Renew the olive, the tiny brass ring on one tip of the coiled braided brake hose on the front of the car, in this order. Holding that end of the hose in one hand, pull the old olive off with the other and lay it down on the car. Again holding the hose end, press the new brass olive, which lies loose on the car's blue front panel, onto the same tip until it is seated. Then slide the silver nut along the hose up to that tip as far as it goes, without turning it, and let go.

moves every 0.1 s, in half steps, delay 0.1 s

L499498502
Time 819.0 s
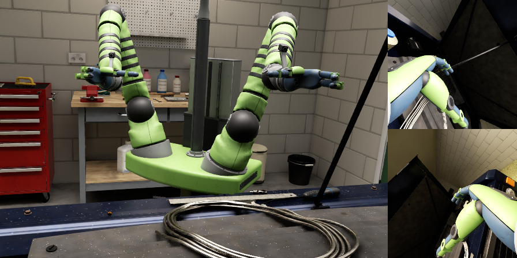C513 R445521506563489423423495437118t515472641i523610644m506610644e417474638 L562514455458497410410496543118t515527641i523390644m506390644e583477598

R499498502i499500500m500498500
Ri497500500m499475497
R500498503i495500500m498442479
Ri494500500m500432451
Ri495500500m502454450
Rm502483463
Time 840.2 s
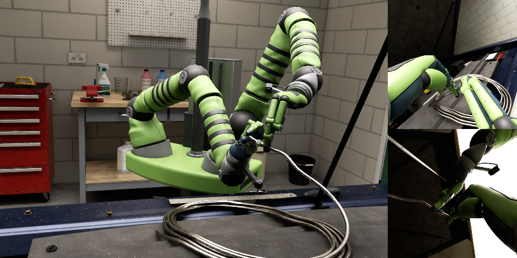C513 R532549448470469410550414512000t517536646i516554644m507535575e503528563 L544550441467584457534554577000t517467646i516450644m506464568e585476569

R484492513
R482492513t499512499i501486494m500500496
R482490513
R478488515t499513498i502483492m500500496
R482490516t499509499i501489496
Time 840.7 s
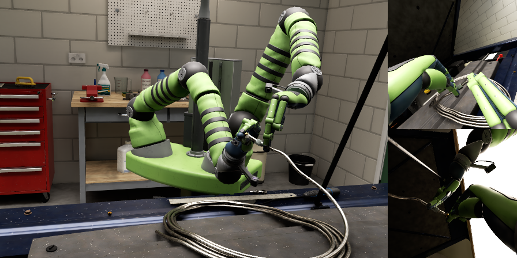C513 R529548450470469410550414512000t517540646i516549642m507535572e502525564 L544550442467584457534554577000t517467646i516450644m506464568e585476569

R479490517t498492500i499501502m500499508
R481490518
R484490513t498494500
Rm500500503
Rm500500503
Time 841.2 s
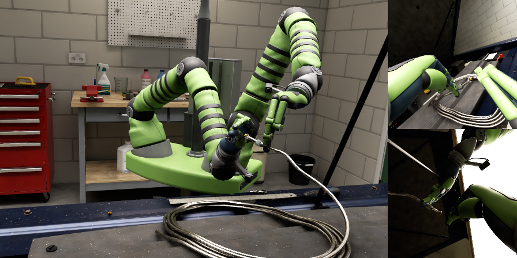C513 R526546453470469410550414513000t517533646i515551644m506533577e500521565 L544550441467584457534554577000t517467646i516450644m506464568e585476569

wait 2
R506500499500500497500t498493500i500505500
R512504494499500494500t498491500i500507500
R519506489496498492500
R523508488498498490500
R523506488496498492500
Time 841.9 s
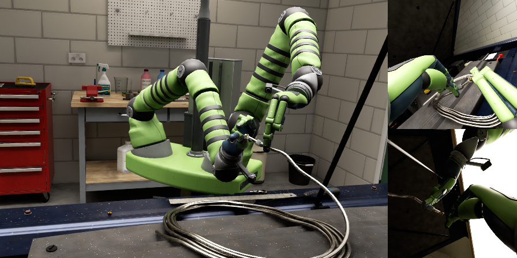C513 R528547451469470410547413513003t516527646i515557644m506532579e501523565 L544550441467584457534554577000t517467646i516450644m506464568e585476569

R522506489498498493500
R519506489
R517504491
R512504494
Rm500501503
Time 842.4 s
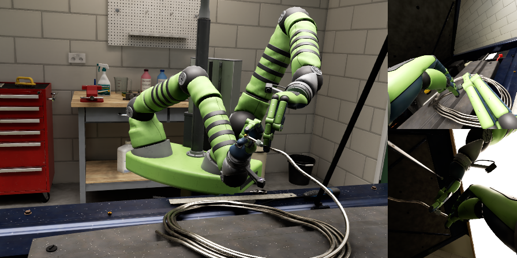C513 R532549448469470410544411515003t516527646i515558644m506532579e502528562 L544550441467584457534554577000t517467646i516450644m506464568e585476569

hold
Rt499497499
Rm500502502
Rm500502502
Rt499505499i500495500
hold
Rt499505499i500494500
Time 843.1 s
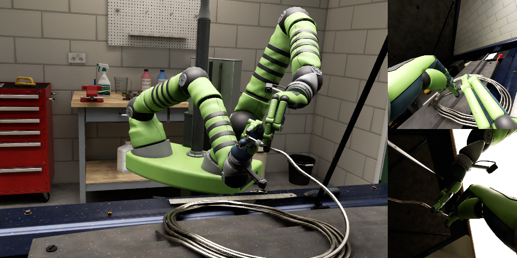C513 R533549448469470410544411515000t517531646i515556644m506533580e503529562 L544550441467584457534554577000t517467646i516450644m506464568e585476569

Rt498500499i500498499
Rt499512499i501487495m500500499
Rt500524497i503477488m501500496
Rt501534494i504470484
Ri504471484m500500496
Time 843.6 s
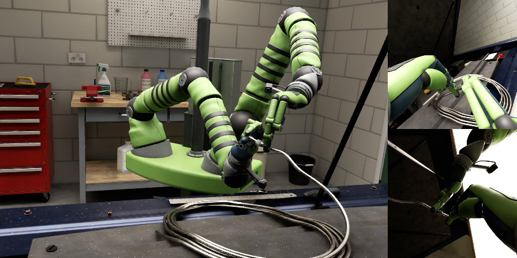C513 R533549448469470410544411515000t517535646i516553644m507534578e503529562 L544550441467584457534554577000t517467646i516450644m506464568e585476569

Rt501533493i504469483m500500496
Rm500500496
Rm500500496
R500498503
R499498502
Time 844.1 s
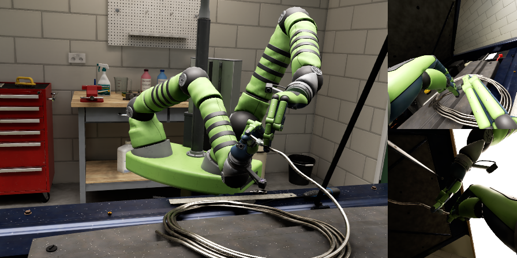C513 R532549448469470410544411515000t516540646i515553644m506535576e503529562 L544550441467584457534554577000t517467646i516450644m506464568e585476569

Rt502525495i504472485m501500496 Lt501473496i503524488
Rt502517498i503478490 Lt500481498i502518492m500499497
Rt501509499i502484493 Lt500485499i502515494
R499498504t500512498i502481491m500500496 Lm500500498
Rt500514497i502479490 Lt500483499i502516493m501500499
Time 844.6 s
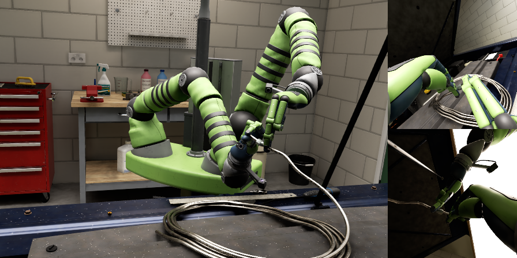C513 R532549448469470410544411515000t517540646i516553644m507534575e503529562 L544550441467584457534554577000t516468646i516450644m506463566e585476569

Rt500516498m500500496 Lt500482498
Ri502480491m500500496
Rt501517498i502478490 Lt500481498i502518492
Rt501515498i502480491m501500496 Lt500477497i502521490
Rt500510498i501484493
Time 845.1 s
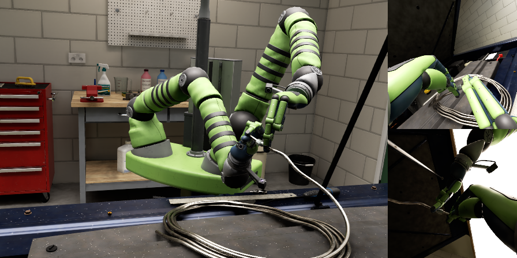C513 R532549448469470410544411515000t517540646i518552644m506534573e503529562 L544550441467584457534554577000t517468646i516450644m507464567e585476569

Rt500513498i499482492m501500496 Lt500474496i503523488
Rt501510498i501485493 Lt501480498i503518492
Ri502486494m500500496 Lt501484499i503514494
Rt501509499i502488495m500500497
Rt500504500i500495498m500500499
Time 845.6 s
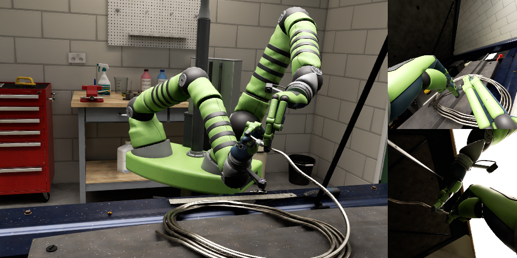C513 R532549448469470410544411515000t517538646i515552644m507534572e503530562 L544550442467584457534554577000t516468646i515450644m507463566e585476569

Rt499500500i499500500m500500501
Rt500499501i500501500
Rt499499500i500501499
Rt499498500i500501499
Rt499493500i500504499m501500500
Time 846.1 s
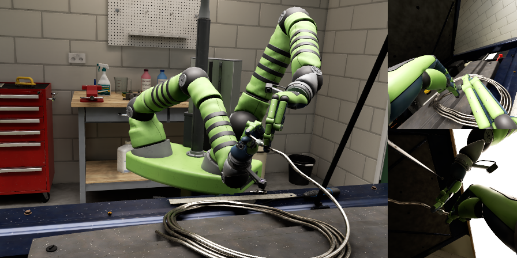C513 R532549448469470410544411515000t518537646i515555644m507533573e503529562 L544550441467584457534554577000t516468646i515450644m507463566e585476569

Rt498488501i500505500m500500503
Rt498489501i501504500m500500506
Rt498493500i501500500
Rt498497500i500497500m500501505
Rt499499499
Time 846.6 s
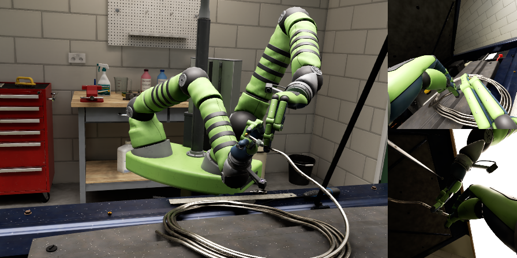C513 R532549448469470410544411515005t517526647i515560644m506532577e503530562 L544550441467584457534554577000t516468646i515450644m507463566e585476569

Ri500498500
Rm500501503
R501496506m500501503
Rm500501504
R501494508
hold
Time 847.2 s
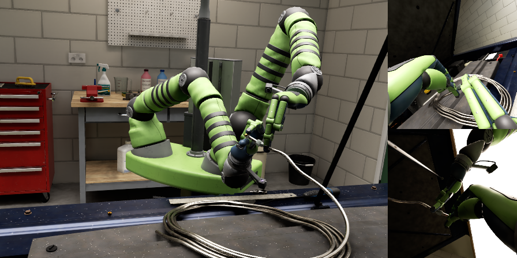C513 R533549448469470410544411515003t517527646i515558644m506533579e503529562 L544550441467584457534554577000t516468646i515450644m507463566e585476569

Rt499497499
hold
hold
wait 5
R499494502507504513500
R498492503511506524500
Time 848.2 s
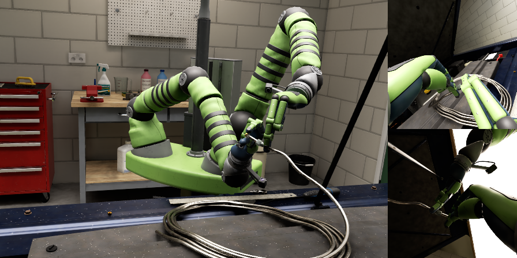C513 R533549449469470410544411515002t517528646i515558644m506533581e503529562 L544550441467584457534554577000t516468646i515450644m507463566e585476569

R498492503511506524500
hold
R499498504502502507500
hold
hold
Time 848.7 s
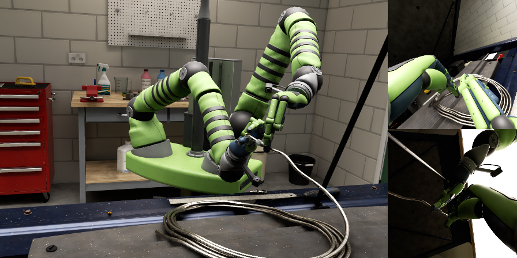C513 R532548448470471409554417509002t517528646i515558644m506533581e503525565 L544550441467584457534554577000t516468646i515450644m507463566e585476569

hold
Rt499503498i500497500
Rt499505498i500495500
Rt498505498i500495500
Rt498503499i500495498
Rt499513498i502484493m500500497
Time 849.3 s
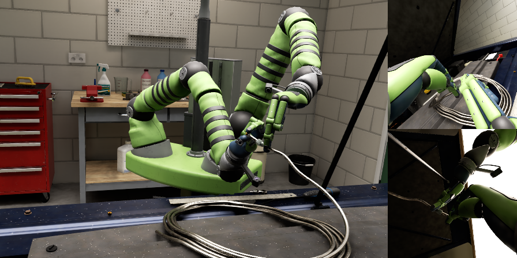C513 R532548449469471409555417509000t517536646i515556645m506534582e503525565 L544550441467584457534554577000t516468646i515450644m507463566e585476569

Rt500524496i503475487
Rt501528495i504473486m500500496
Rt501530494i504471486m500500496
Rm500500496
Rm500500496
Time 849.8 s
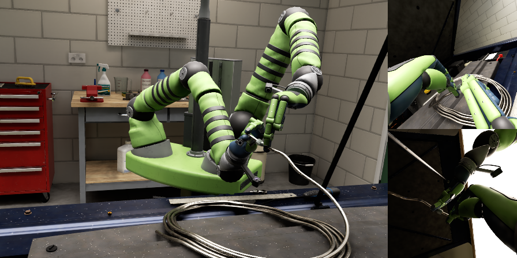C513 R532548449469471409555417508000t517538645i514555644m506534579e503525565 L544550442467584457534554577000t516468646i515450644m507463566e585476569

Ri504470485m500500496
hold
Rt501527495m501500496
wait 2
R495496506m500500496
R494494508
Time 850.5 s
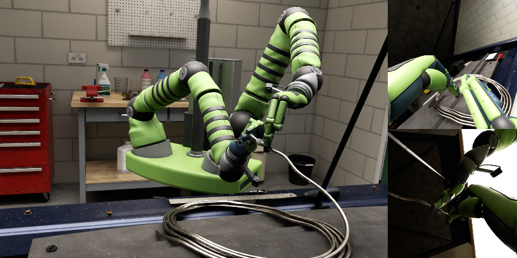C513 R532548449469471409555417509000t517539645i515555644m507534576e503525565 L544550441467584457534554577000t516468646i515450644m507463566e585476569

R494494508
hold
R496496505m500500496 Lt500480498i502518492
Lt500477497i502520490
Lt500473496i503523488
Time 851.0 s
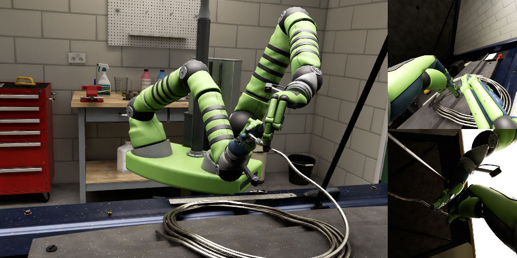C513 R532548449470471409555417508000t517539645i515555644m506534574e502524565 L544550442467584457534554577000t516468646i515450644m507463566e585476569

Rm501500496 Lt502470496i505526487
Lt502467495i505528485
Lt501465494i504530483
hold
Rm500500496
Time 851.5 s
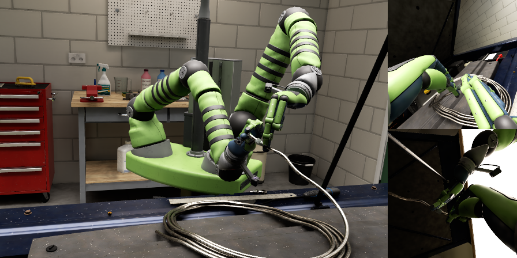C513 R532548449470471409555417508000t517539645i515555644m507534572e502524565 L544550442467584457534554577000t516468646i516450644m507463566e585476569

hold
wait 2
R495496506
R492494507
hold
hold
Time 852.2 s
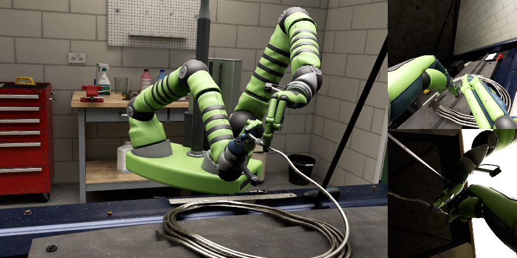C513 R532548449470471409555417508000t517539645i515555644m507534570e502524565 L544550442466584457534554577000t516468646i515450644m507463566e585476569

hold
R494494508
R491492508
hold
hold
Ri504469484m500501497
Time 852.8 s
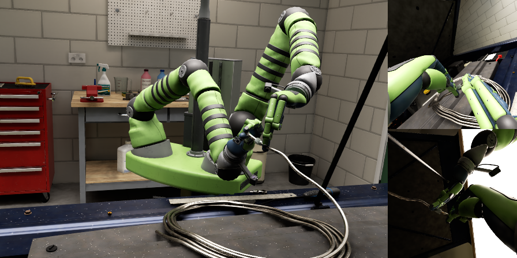C513 R531547450470471409555417508000t518539645i515555644m507534570e502523566 L543550442466584457534554577000t516468646i515450644m507463566e585476569

hold
hold
R492492507
R497496507t498526493i504476487m500502498 Lt502469495i505527486
Rt497526493i504476488 Lt501477497i504521490m500500499
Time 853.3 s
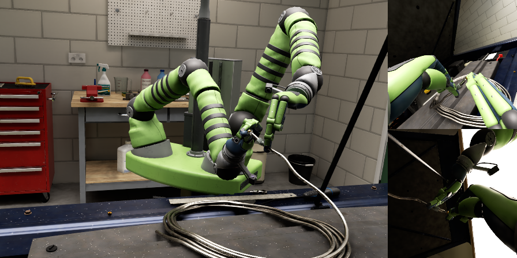C513 R530547450469471409555417508000t521545645i515548642m507534567e502522566 L544550441467584457534554577000t516468646i515450644m507463566e585476569

R498496506i504475487 Lt500485499i502514494
hold
Rt495524494i504475487
hold
Rt495518495i503480490m501501498
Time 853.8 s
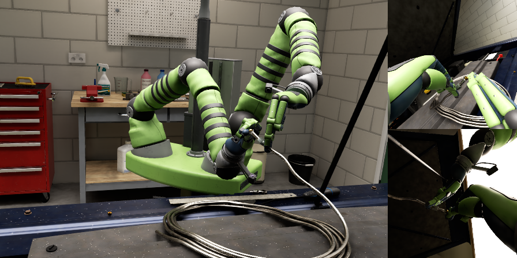C513 R530547450469471409555417509000t524549645i515547642m507536566e502522566 L544550441467584457534554577000t514468646i514450644m506464566e585476569

Rt494509497i501486495m501501497
Rt494501498i500493498m500501497
Rt494496499i499499501m500501499
R499498504t494498499i498499501m500499503
R496496505t495492500i498501502m500498509
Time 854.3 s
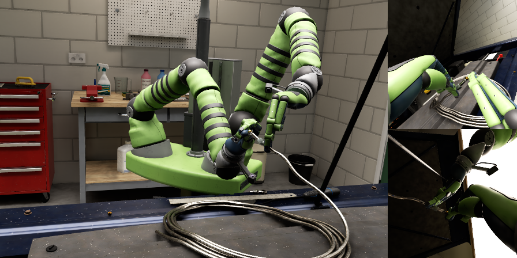C513 R530547450469471409555417509000t524545644i514547644m507537563e502522566 L544550441467584457534554577000t514468646i514450644m506464566e585476569

Rt495491499i498500501m500497511
Ri497500501m500498511
Rm499499508
Rt496492499i497499500m499500505
Rm499500503
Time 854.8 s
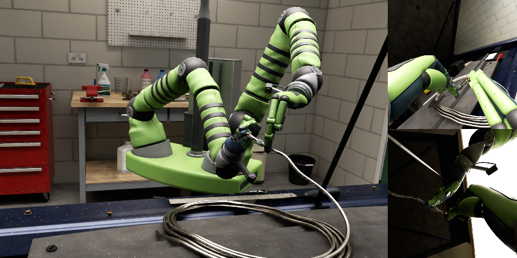C513 R530546451469471409555417509000t522543644i514550647m507533578e502522566 L544550441467584457534554577000t514468646i514450644m506464566e585476569

Rm500500502
hold
Rt497492498
hold
Rm500500501
Ri497498500
hold
Rt497490498
hold
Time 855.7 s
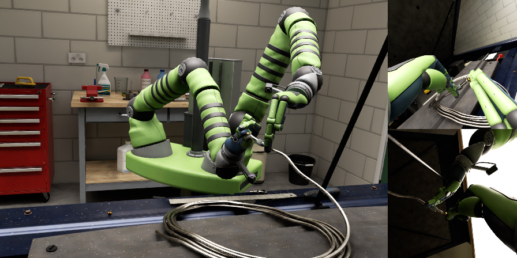C513 R530546451469471409555417509000t523544644i513550648m507533581e502522566 L544550441467584457534554577000t514468646i514450644m506464566e585476569

hold
hold
Ri496498499
hold
hold
hold
hold
hold
Rt497489498
Rt498489498
Ri496498499
Rt498488498
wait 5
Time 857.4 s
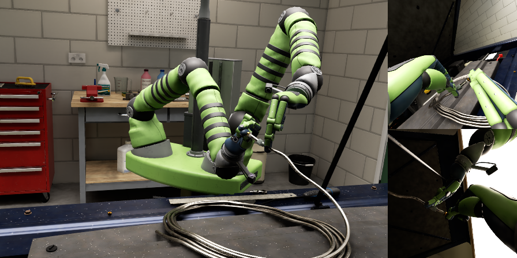C513 R530546451469471409555417509000t523546644i513551648m507533581e502522566 L544550441467584457534554577000t514468646i514450644m506464566e585476569

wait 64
R498498506t499487498i496498499
R495496506t499485498i496500499
R495498506t498480499i496507500
R495498506t498476499i496509499
R496500505t496477499i496509499
Rt495483499
Rt495487499
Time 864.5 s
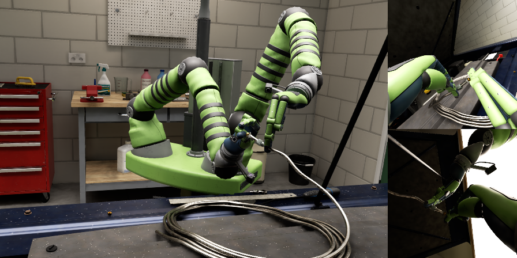C513 R529547451469471409555417509000t523538645i513558648m507533581e501521566 L544550441467584457534554577000t514468646i514450644m506464566e585476569

Rt496489499
Rm499500499
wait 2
Ri498500500
Rm499501500
Rt498493500
Ri499500500m499501500
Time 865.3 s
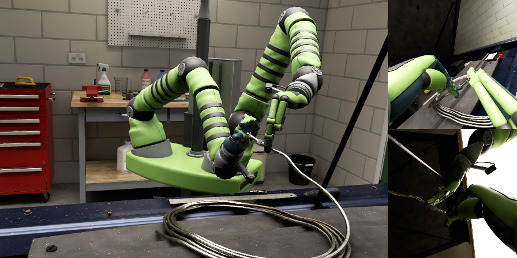C513 R529547451469471409555417509003t519529646i512561648m506533581e501521566 L544550441467584457534554577000t514468646i514450644m506464566e585476569

Rm499500500
Rm498500500
Ri500500499
Rm497501499
Ri501500500
hold
Ri500501500m498500500
Rt499493500i500506500m498500501
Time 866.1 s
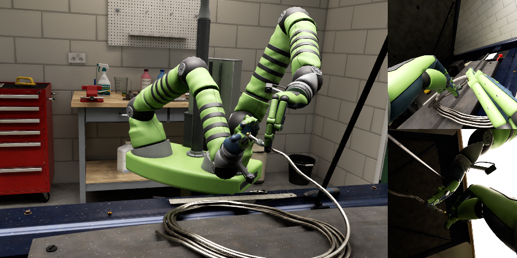C513 R529547451469471409555417509008t517524647i515561648m503533580e501521566 L544550441467584457534554577000t514468646i514450644m506464566e585476569

Rt499491500i500508500m498500501
Rt499493500i500506500m498501501
Rt499497500
hold
hold
Ri500499500
Rm499500501
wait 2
Rm500501500
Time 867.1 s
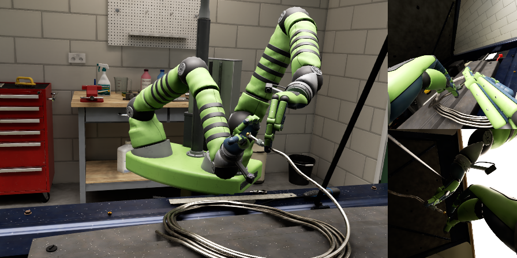C513 R529547451469471409555417509021t516516647i517571648m500533581e501521566 L544550441467584457534554577000t514468646i514450644m506464566e585476569

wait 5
Rt499501500
hold
hold
Rt500503500i499491500
Rt500504500
Rt500504500
Rt500505500i500493499
Rt500505500
Ri501494499m499501501
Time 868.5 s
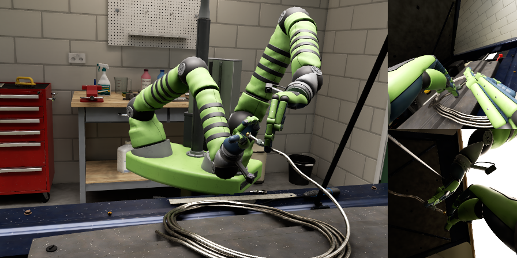C513 R529547451469471409555417509014t515521647i517568648m500532579e501521566 L544550441467584457534554577000t514468646i514450644m506464566e585476569

hold
hold
Rt500497500i499499499
Rt500491500i499505499
Rt500485499i499511499m500500501
Rt500483499i500515500m500500501
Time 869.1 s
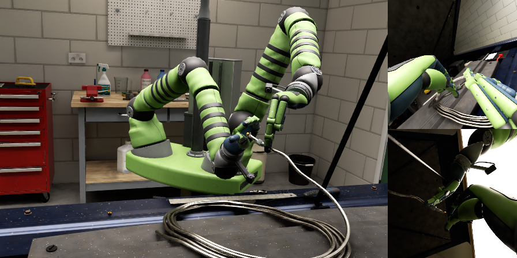C513 R529547451469471409555417509017t515519647i518569647m498532579e501521566 L544550441467584457534554577000t514468646i514450644m506464566e585476569

Rt500482498i500517500m500501501
Rt500482497i499516499m501501501
Rt500482497i498515499m502501501
Rt500485500i499515498m503501501
Rt500483499i499515499m503500501
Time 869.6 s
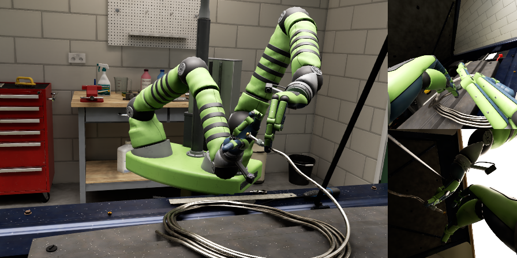C513 R529547451469471409555417509058t515491644i516594646m500533580e501521566 L544550441467584457534554577000t514468646i514450644m506464566e585476569

Rt501484497i500515499
Rt500487496m502500500
Ri500504499
Rt500504501i500497499m503500500
Rt500511502i500491499m502500500
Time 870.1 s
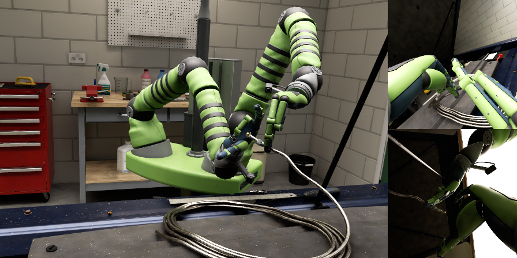C513 R529547451469471409555417509084t515473641i516611645m504533581e501521566 L544550441467584457534554577000t514468646i514450644m506464566e585476569

Rt500511504i500489500
Rt499510502i499490500m501500500
Rt500509499i499489499
Rt500505498i499490499
Rt500503499i500489500
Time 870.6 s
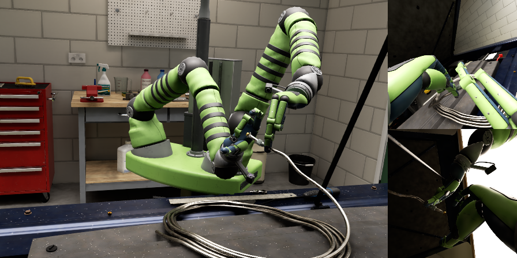C513 R529547451469471409555417509058t515490644i515594644m506533581e501521566 L544550441467584457534554577000t514468646i514450644m506464566e585476569

Rt500506501i500488500
Rt500509499i500488500
Rt500509499i500488500
Rt500506500i500488500
Rt500510501i500488500
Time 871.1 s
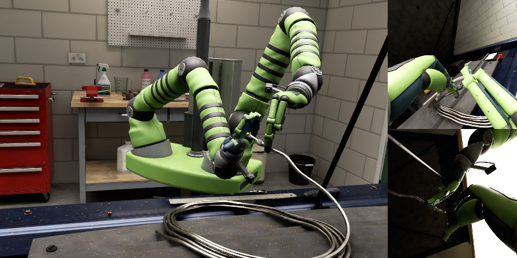C513 R529547451469471409555417509042t515498644i515575644m506533581e501521566 L544550441467584457534554577000t514468646i514450644m506464566e585476569

Rt500512502i500488500
Rt499512501i500489500
Rt499512501i500495500
Rt499512501i500496500
Rt499512500
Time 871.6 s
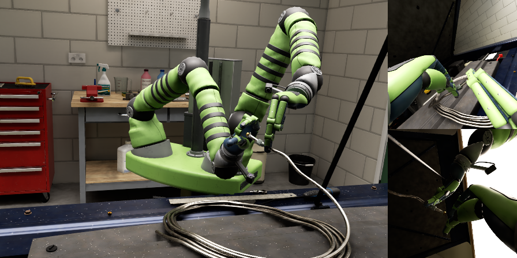C513 R529547451469471409555417509020t516513646i515560644m506534581e501521566 L544550441467584457534554577000t514468646i514450644m506464566e585476569

Rt499500500i500497499
Rt499501500i500495498m500499498
Rt499504500i500499500m500499501
Rt499505500
Rt499504500
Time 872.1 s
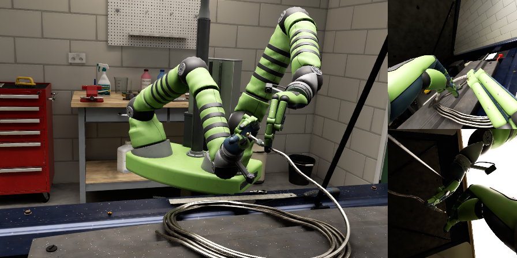C513 R529547451469471409555417509012t516519647i515557643m506534580e501521566 L544550441467584457534554577000t514468646i514450644m506464566e585476569

Rt499504500
Rt499504500
Rt499500500
Rt499503500i500496499m501499499
Rt499502500i500499500m501499500
Rt499502500i500498499
Rt499503499i500498499m500500498
Rt499499499i500501500m500500501
Rt499502499i500499500m500499499
Rt498501499i499502501m500499502
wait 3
Rm499499501
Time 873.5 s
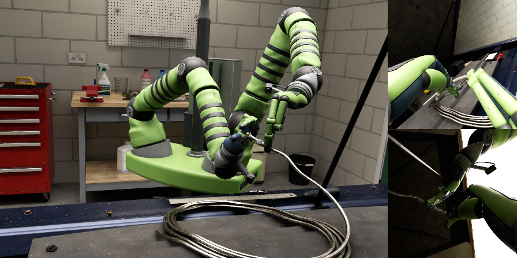C513 R529547451469471409555417509005t516526646i515557644m506534581e501521566 L544550441467584457534554577000t514468646i514450644m506464566e585476569

hold
Rt499498498
Rm500500501
Ri501500500
hold
Rt499495499
hold
Ri499500500
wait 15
Rt498496500
hold
hold
